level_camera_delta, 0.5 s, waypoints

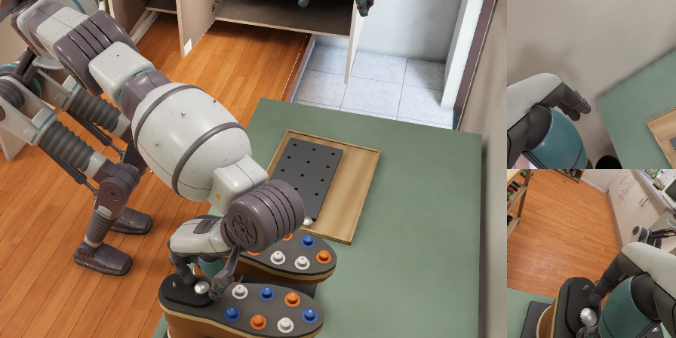R -89 856 623, 1 100 0, -82 1 57, 19, tips 21 31 153, 23 86 155, 9 55 86. L 187 706 1304, 0 100 0, -97 0 26, 119, tips 22 14 152, 30 -130 154, 6 -130 154. Base. Camera 1052, 0 69 73, 100 0 0

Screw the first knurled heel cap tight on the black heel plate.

R499498499500485500498t501501500i500498500m500500505 L500500500 B500500500
